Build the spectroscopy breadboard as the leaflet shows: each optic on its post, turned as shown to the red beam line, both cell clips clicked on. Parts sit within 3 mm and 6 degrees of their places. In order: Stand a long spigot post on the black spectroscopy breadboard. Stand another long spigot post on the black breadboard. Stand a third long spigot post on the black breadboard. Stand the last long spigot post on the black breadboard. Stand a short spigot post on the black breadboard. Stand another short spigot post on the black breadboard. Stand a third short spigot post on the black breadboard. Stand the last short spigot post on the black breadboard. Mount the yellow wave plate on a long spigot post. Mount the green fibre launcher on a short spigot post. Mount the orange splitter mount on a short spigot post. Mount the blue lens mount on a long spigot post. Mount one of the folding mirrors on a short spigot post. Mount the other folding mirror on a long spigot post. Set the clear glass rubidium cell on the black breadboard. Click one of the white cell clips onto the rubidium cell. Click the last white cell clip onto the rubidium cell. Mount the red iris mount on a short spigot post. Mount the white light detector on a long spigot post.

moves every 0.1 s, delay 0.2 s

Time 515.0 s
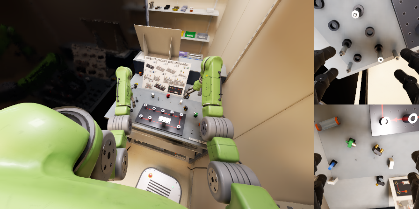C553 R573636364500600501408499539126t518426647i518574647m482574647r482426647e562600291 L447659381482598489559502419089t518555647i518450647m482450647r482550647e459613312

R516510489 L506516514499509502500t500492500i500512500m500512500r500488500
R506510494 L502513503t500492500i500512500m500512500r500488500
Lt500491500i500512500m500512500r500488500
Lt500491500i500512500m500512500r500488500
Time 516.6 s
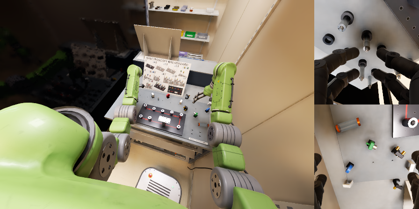C553 R583640359500600500408500539126t518426647i518574647m482574647r482426647e566602288 L450665389477597488545500411026t518522646i518480646m482480646r482520646e462613319

L495503496r500501500
L491508494
L492515494
L496518496
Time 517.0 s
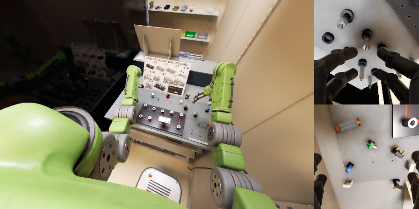C553 R583640359500600500408500539126t518426647i518574647m482574647r482426647e566602288 L448666388477597488545500411027t518522647i518479646m482479646r482522646e461614318

L499516498
L500510499
L501505498
hold
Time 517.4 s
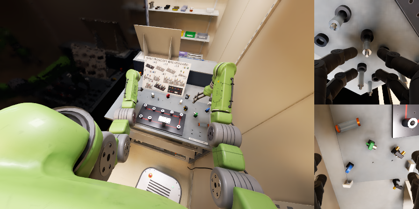C553 R583640359500600500408500539126t518426647i518574647m482574647r482426647e566602288 L447673388477597488545500411027t518522647i518479646m482479646r482522646e461617318

L500499498
hold
Lt500497500i500503500m500503500r500497500
Lt500491500i500508500m500508500r500491500
Lt500498500i500502500m500502500r500498500
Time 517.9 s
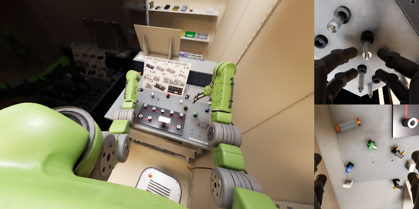C553 R583640359500600500408500539126t518426647i518574647m482574647r482426647e566602288 L447674388477597488545500411027t518522647i518479646m482479646r482522646e461618317

Lt500495498i500507498m500507498r500493498
Lt500497500i500502500m500502500r500498500
Li500504501m500504501r500496501
Lt500497501i500503501m500503501r500497501
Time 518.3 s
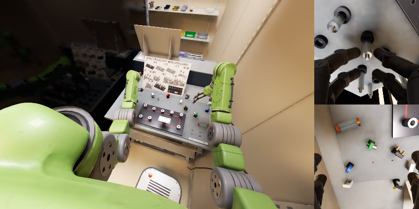C553 R583640359500600500408500539126t518426647i518574647m482574647r482426647e566602288 L447674388477597488545500411015t518516646i518485646m482485646r482515646e461618317

Lt500499500i500501500m500501500r500499500
Lt500495498i500507497m500507497r500493497
Lt500491496i500513494m500512494r500488494
Lt500489495i500516493m500515493r500485493
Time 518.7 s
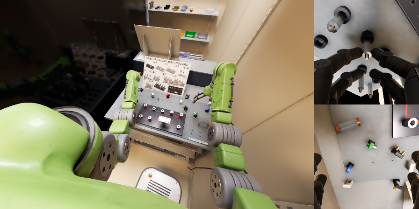C553 R583640359500600500408500539126t518426647i518574647m482574647r482426647e566602288 L447674388477597488545500411010t518513647i518487647m482489646r482511646e461618317

Lm500510495r500490495
Lt500489495m500509496r500491496
hold
hold
L501492498
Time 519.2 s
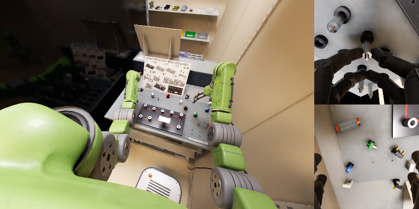C553 R583640359500600500408500539126t518426647i518574647m482574647r482426647e566602288 L447674388477597488545500411007t518512646i518488646m482494643r482506643e461618317

L502483498
L507471497500503499500
L515462494500508499500
L529464490500515499500
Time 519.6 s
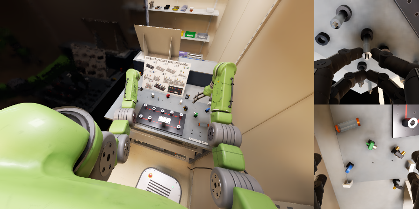C553 R583640359500600500408500539126t518426647i518574647m482574647r482426647e566602288 L448668387477597489544500410007t518512646i518488646m482494643r482506643e461616317

L542474487500521499500
L553486484500526499500
L559494483500529500500e522502481
Re501500501 L560499483500529501500e522502480
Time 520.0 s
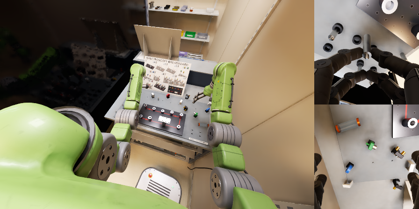C553 R583640359500600500408500539126t518426647i518574647m482574647r482426647e566602288 L464657383477597497517501401007t518512646i518488646m482494643r482506643e468613311

L557500484500528501500
L547503486500523501500
L535505489500517500500
L520510493500510500500
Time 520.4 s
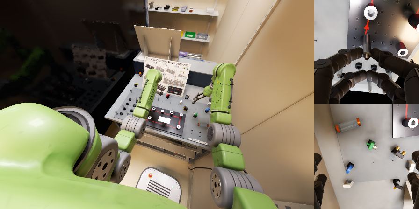C553 R583641359500600500408500539126t518426647i518574647m482574647r482426647e566603288 L486658377475597507478501402007t518512646i518488646m482494643r482506643e475616303

L508512496
L501508498500501500500
L500503499
hold
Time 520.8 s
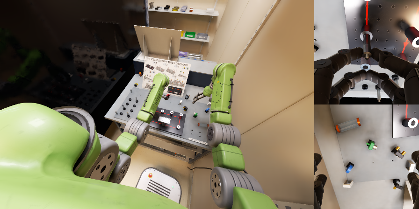C553 R583641359500600500408500539126t518426647i518574647m482574647r482426647e566603288 L492662376475596509469501405007t518512646i518488646m482494643r482506643e477618301

hold
hold
L498499500500500499500
L496501501
L496501501
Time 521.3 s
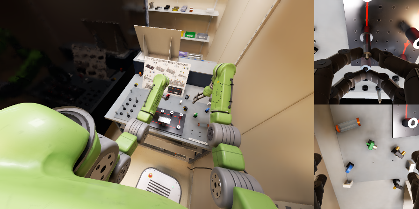C553 R583641359500600500408500539126t518426647i518574647m482574647r482426647e566603288 L492663376476597509469501405007t518512646i518488646m482494643r482506643e477619301

L497502500499500500500
L498503500
L499504499
L500504498
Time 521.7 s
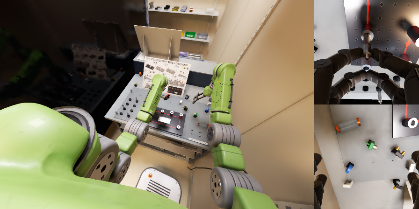C553 R583641359500600500408500539126t518426647i518574647m482574647r482426647e566603288 L491664377476597508469500405007t518512646i518488646m482494643r482506643e477619302

L501504498
L500504499
L500504499
L500504499
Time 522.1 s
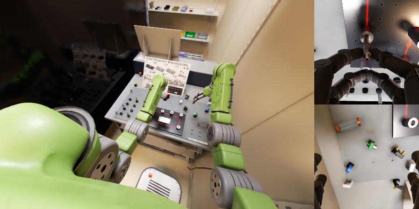C553 R583641359500600500408500539126t518426647i518574647m482574647r482426647e566603288 L491666377476597508469500405007t518512646i518488646m482494643r482506643e477620301

L500504498
L500505498
L500505498
L500504499
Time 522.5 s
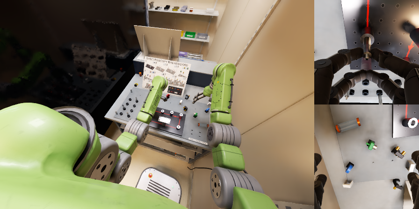C553 R583641359500600500408500539126t518426647i518574647m482574647r482426647e566603288 L491668377476597508469500405007t518512646i518488646m482494643r482506643e476621301

L500504499
hold
hold
hold
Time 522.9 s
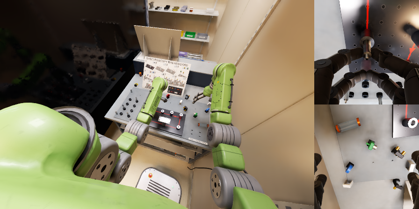C553 R583641359500600500408500539126t518426647i518574647m482574647r482426647e566603288 L491670377476597508469500405007t518512646i518488646m482494643r482506643e476622301

Lt500495498i500508497m500505498r500495498
Lt499500500i500501500m500501500r500499500
Lt500501500i500499500m500499500r500501500
Lt500501500i500498500m500498500r500502500
Lt500502500i500498500m500498500r500502500
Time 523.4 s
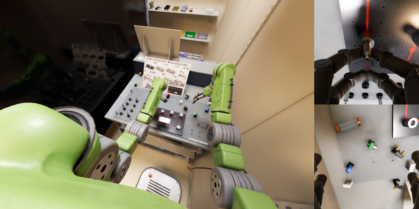C553 R583641359500600500408500539126t518426647i518574647m482574647r482426647e566603288 L491670377476597508469500405009t518513646i518488646m482494644r482507644e476622301

Lt500503500i500498500m500497500r500503500
Lt500507500i500493500m500490501r500510501
Lm500489502r500511502
Lm500490502r500509502
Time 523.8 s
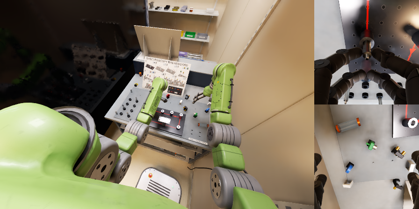C553 R583641359500600500408500539126t518426647i518574647m482574647r482426647e566603288 L491670377476597508469500405015t518516646i518485646m482491644r482510644e476622301

Lt500502500i500497500r500506501
Lm500497501r500503501
hold
hold
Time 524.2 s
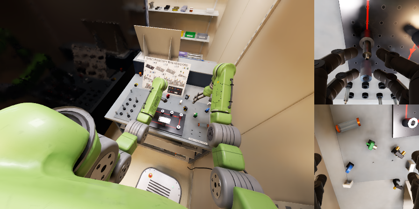C553 R583641359500600500408500539126t518426647i518574647m482574647r482426647e566603288 L491670377476597508469500405026t518521646i518479646m482480646r482520646e476622301

Lm500499500r500501500
L499492499
L499482499
L497478498500502500500
L493481497499504499500
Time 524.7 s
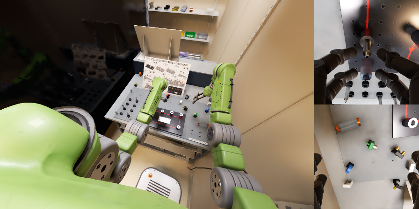C553 R583641359500600500408500539126t518426647i518574647m482574647r482426647e566603288 L490667377476597508469500405027t518522646i518478646m482478646r482522646e476621301

L481488496497510498500
L465495494494520497500
L449500492492529496500
L439501490491535494500
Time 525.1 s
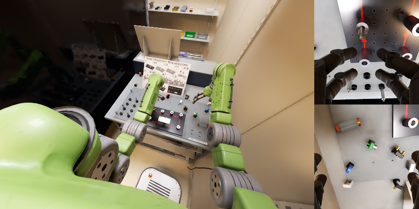C553 R582641359500600500408500539126t518426647i518574647m482574647r482426647e566603288 L483662375480598507454497411027t518522646i518478646m482478646r482522646e472619299

L434500488491538493500
L434500487492540493500
L441501487494537493500
L451502489496531494500
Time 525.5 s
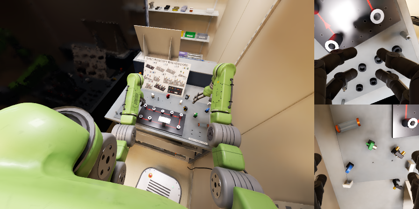C553 R583641359500600500408500539126t518426647i518574647m482574647r482426647e566603288 L457662371493600503415496448027t518522646i518478646m482478646r482522646e461617294

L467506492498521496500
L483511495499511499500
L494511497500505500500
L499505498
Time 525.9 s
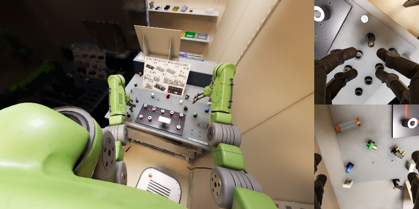C553 R583641359500600500408500539126t518426647i518574647m482574647r482426647e566603288 L442665368501600500403501478027t518522646i518478646m482478646r482522646e455616293

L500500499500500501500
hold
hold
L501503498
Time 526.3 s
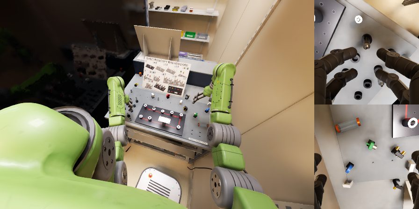C553 R583641359500600500408500539126t518426647i518574647m482574647r482426647e566603288 L441667368500600500402500479027t518522646i518478646m482478646r482522646e455617293

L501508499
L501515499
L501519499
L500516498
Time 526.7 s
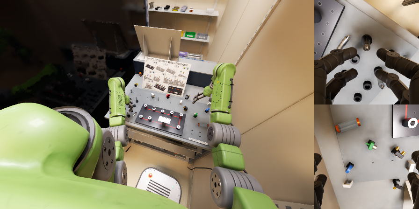C553 R583641359500600500408500539126t518426647i518574647m482574647r482426647e566603288 L442670368500600500402500479027t518522646i518478646m482478646r482522646e455619293

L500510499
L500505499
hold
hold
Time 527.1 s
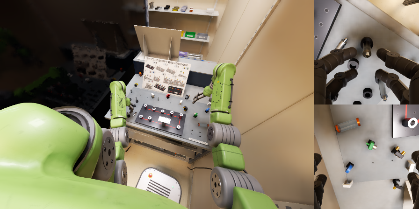C553 R583641359500600500408500539126t518426647i518574647m482574647r482426647e566603288 L442676368500600500402500479027t518522646i518478646m482478646r482522646e455621292

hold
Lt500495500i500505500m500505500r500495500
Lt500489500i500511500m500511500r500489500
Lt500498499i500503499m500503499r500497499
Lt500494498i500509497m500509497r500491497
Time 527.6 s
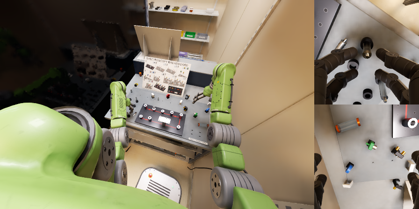C553 R583641359500600500408500539126t518426647i518574647m482574647r482426647e566603288 L442676368500600500402500479018t518517646i518482647m482482647r482518647e455621292

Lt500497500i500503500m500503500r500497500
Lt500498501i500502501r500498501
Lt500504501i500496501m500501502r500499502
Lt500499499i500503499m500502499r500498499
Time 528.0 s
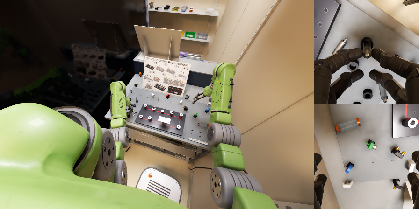C553 R583641359500600500408500539126t518426647i518574647m482574647r482426647e566603288 L442676368500600500402500479011t518513646i518486646m482488646r482513646e455621292

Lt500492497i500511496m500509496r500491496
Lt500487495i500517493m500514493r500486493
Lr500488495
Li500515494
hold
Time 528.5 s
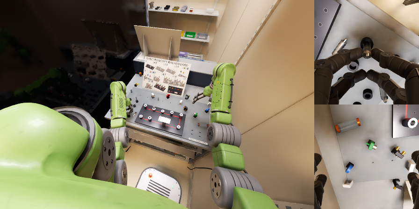C553 R583641359500600500408500539126t518426647i518574647m482574647r482426647e566603288 L442676368500600500402500479008t518512646i518488646m482494643r482506643e455621292

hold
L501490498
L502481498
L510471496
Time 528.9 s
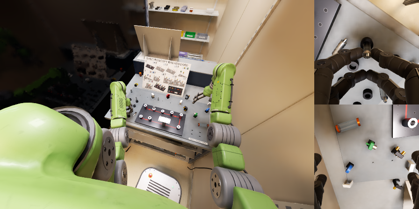C553 R583641359500600500408500539126t518426647i518574647m482574647r482426647e566603288 L442675368500600500402500479008t518512646i518488646m482494643r482506644e455621292

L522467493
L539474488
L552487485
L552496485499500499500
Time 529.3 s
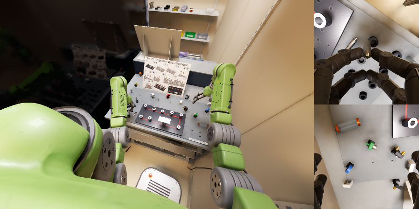C553 R583641359500600500408500539126t518426647i518574647m482574647r482426647e566603288 L451663366500600500402500479008t518512646i518488646m482494643r482506644e458617290

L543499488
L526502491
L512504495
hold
